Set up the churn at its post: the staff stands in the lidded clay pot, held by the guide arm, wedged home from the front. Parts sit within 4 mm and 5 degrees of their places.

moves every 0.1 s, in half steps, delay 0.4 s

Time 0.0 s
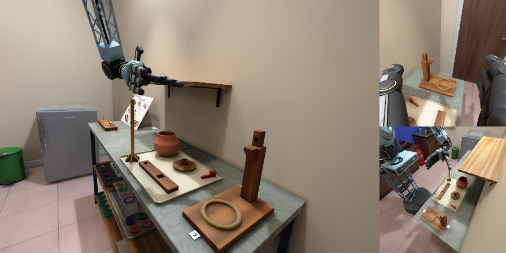C513 R476494398580518443442502419152t500408676i530590678m500590678r470590678e413388371

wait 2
R501502498502500501500
R501506498504500501500
R502510497507502500500
R503514495509502501500
R504518493512504501500
R504520491514504500500e513500492
R504526491518506502500e517500490
R504530491519506504500e516498487
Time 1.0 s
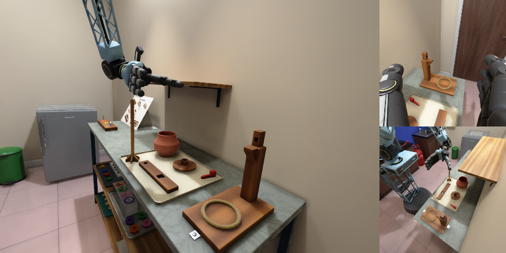C513 R476496397580520443441504419152t500408676i530590678m500590678r470590678e413388370

R504532491522508503500e515498488
R502536489527508504500e516498487
R502540489529510503500e518496484
R502542487532512503500e520498482
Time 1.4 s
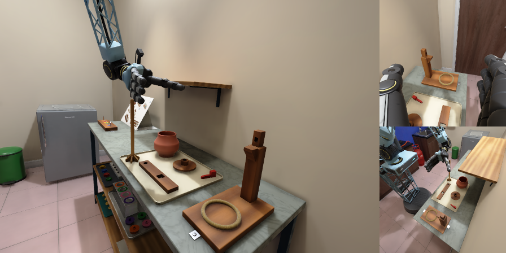C513 R477500396578525443439511422152t500408676i530590678m500590678r470590678e415388369

R499544487532514503500e520498482
R498546489534516504500e519496479
R495548489537518503500e522496479
R494548491538522504500e524496475
